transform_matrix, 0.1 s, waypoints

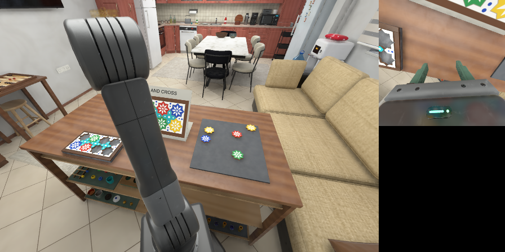R 482 96 113, 0 1 -100, -9 -100 -1, 71. Base. Camera -86 -17 633, 75 -16 -64, -21 -98 0
matrix: 0.996 -0.092 0.005 0.482 -0.092 -0.996 0.009 0.096 0.004 -0.010 -1.000 0.113; gripper: 0.071
base: 0.000 0.000 0.000

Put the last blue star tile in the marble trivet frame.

matrix: 0.999 -0.046 -0.003 0.466 -0.046 -0.999 0.003 0.021 -0.003 -0.003 -1.000 0.118
base: 0.000 0.000 0.001
